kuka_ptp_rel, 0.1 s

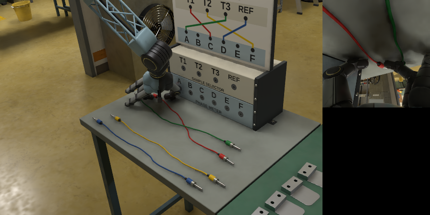R joints -24 97 -38 72 -68 -55 -35, 821 123 8, 22 44 -87, -84 54 7, 38, tips 0 -32 157, 30 125 157, 0 30 160, -30 125 157. Torso joints 931. Camera 190 -979 735, 43 74 -52, 83 -55 -10

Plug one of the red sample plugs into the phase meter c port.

GRIP(29.9)
SET_thumb({thumb_x 0.0, thumb_y 1.0, thumb_z 0.0})
SET_middle({middle_x 0.0, middle_y -1.0, middle_z 0.0})
